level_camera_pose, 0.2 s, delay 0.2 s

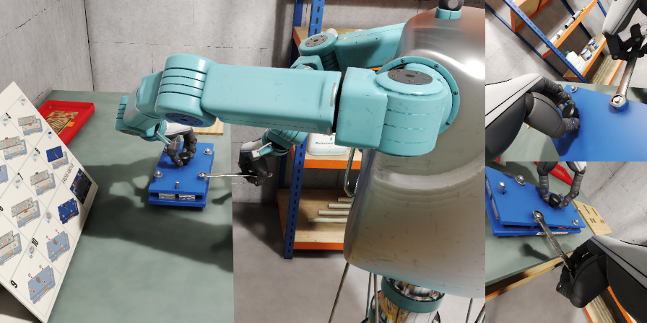R 51 595 966, 0 100 1, -51 -1 86, 0, tips 18 41 105, 20 52 108, 7 44 67. L -117 562 1016, 12 97 23, -43 26 -87, 20, tips 17 -30 124, 26 -65 126, 7 -65 125. Base. Camera 635, 2 49 87, 100 -5 0
R513649491500600501449499586000t500500500i500500500m500500500 L471641504512597523457526413020t500500500i500500500m500500500 B500500500

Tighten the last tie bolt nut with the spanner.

R512649492500600501449499586000t500501500i500499499 L471645505512597523457526413005t503462482i495522491m499518492
